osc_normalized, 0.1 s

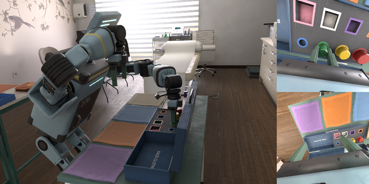R 390 -186 367, 0 0 -100, 0 100 0, 110. L 605 1 97, 0 1 -100, 0 100 1, 27. Base. Camera 796 -1159 654, -30 90 -32, 95 29 -7

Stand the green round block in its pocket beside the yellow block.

[0.000, 0.000, 0.000, 0.000, 0.000, 0.000, -1.00, -0.005, -0.003, -0.014, 0.000, 0.000, 0.000, 0.62, 0.000, 0.000, 0.000]
